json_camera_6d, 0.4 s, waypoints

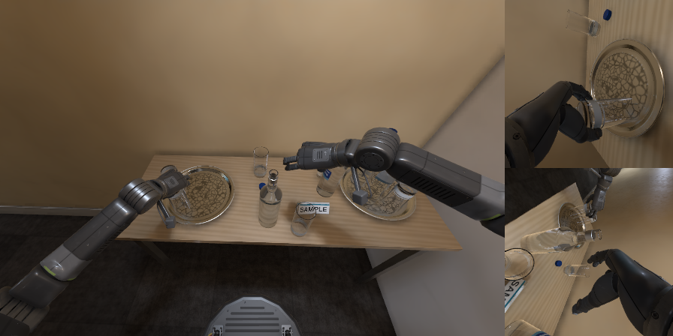R 163 -3 589, 6 15 99, -99 -8 7, 92, tips 15 -7 125, 24 100 125, 6 100 125, -10 40 66, -22 39 60. L -287 81 699, -43 27 86, -68 53 -51, 58, tips 15 -8 124, 23 -81 126, 6 -81 125, -10 -43 56, -22 -41 51. Base. Head 0 47. Camera 699, 0 -67 -74
{"right": {"position": [0.163, -0.003, 0.589], "rotation": [-0.091, 0.985, -0.145, -0.994, -0.082, 0.071], "gripper": 0.092, "thumb": [0.015, -0.007, 0.125], "index": [0.024, 0.100, 0.125], "middle": [0.006, 0.100, 0.125], "ring": [-0.010, 0.040, 0.066], "little": [-0.022, 0.039, 0.060]}, "left": {"position": [-0.287, 0.081, 0.699], "rotation": [0.599, 0.800, 0.042, -0.677, 0.534, -0.506], "gripper": 0.058, "thumb": [0.015, -0.008, 0.124], "index": [0.023, -0.081, 0.126], "middle": [0.006, -0.081, 0.125], "ring": [-0.010, -0.043, 0.056], "little": [-0.022, -0.041, 0.051]}, "base": [0.000, 0.000, 0.000], "head": [-0.001, 0.821]}

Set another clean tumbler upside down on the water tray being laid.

{"right": {"position": [0.183, 0.072, 0.588], "rotation": [-0.146, 0.976, -0.164, -0.985, -0.128, 0.115], "gripper": 0.092, "thumb": [0.016, -0.008, 0.124], "index": [0.024, 0.100, 0.125], "middle": [0.006, 0.100, 0.125], "ring": [-0.010, 0.040, 0.066], "little": [-0.021, 0.039, 0.059]}, "left": {"position": [-0.286, 0.077, 0.693], "rotation": [0.598, 0.800, 0.042, -0.677, 0.533, -0.507], "gripper": 0.079, "thumb": [0.015, 0.002, 0.124], "index": [0.023, -0.095, 0.126], "middle": [0.006, -0.096, 0.125], "ring": [-0.010, -0.042, 0.060], "little": [-0.022, -0.040, 0.054]}, "base": [0.000, 0.000, 0.000], "head": [0.000, 0.820]}
